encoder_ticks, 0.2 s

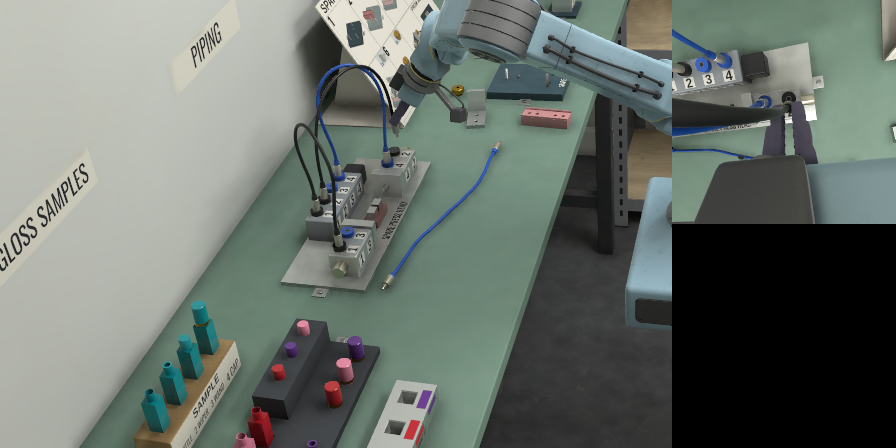R joints 147 -54 111 112 84 60 -106, 627 -99 931, 57 -1 -82, 2 -100 2, 8. Torso joints 491. Base. Camera -4 1584 1901, 35 -76 -55, -93 -33 -15
3726,1438,3314,3323,3004,2731,847,8,491,0,0,2048

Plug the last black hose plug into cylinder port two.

3725,1421,3321,3335,3074,2731,831,0,491,0,0,2048
